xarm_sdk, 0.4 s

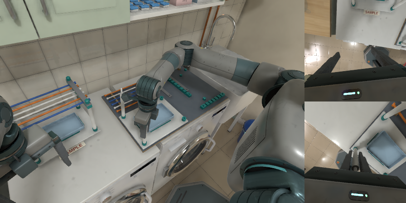R 472 64 120, 1 1 -100, 26 -97 0, 27. L 532 435 265, 0 0 -100, 0 -100 0, 128. Base. Camera 232 421 736, 37 -61 -70, -81 -58 7
right.set_servo_cartesian([472.4, 63.6, 120.1, -179.7, -0.5, 15.0])
right.set_gripper_position(181)
left.set_servo_cartesian([532.2, 435.0, 264.6, 179.9, 0.1, 0.1])
left.set_gripper_position(850)
base.move(0.0, 0.0, 0.0)

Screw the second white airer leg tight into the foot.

right.set_servo_cartesian([472.4, 63.3, 119.8, -180.5, -0.4, 77.4])
left.set_servo_cartesian([532.4, 435.1, 264.4, 179.9, 0.1, 0.1])
base.move(-0.1, -0.1, 0.0)
